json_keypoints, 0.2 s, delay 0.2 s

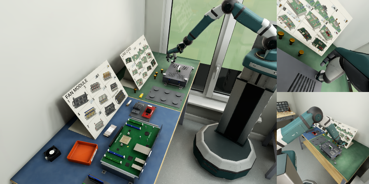R 187 -625 68, 0 0 -100, 17 -99 0, 16, tips 15 23 124, 16 66 124, 6 43 74. Base. Camera 1393 147 832, -57 -54 -62, -69 72 0
{"arm": {"points": [186.6, -624.8, 188.0, 184.0, -606.9, 68.0, 190.1, -642.4, 68.0], "thumb": [15.2, 23.4, 124.2], "index": [16.1, 65.6, 124.4], "middle": [6.3, 43.3, 74.3]}, "base": [0.0, 0.0, 0.000]}

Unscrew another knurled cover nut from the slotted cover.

{"arm": {"points": [171.2, -632.6, 187.9, 168.7, -613.0, 68.0, 174.3, -650.9, 67.8], "thumb": [14.0, 24.0, 123.7], "index": [15.1, 69.6, 125.4], "middle": [6.2, 43.3, 74.4]}}
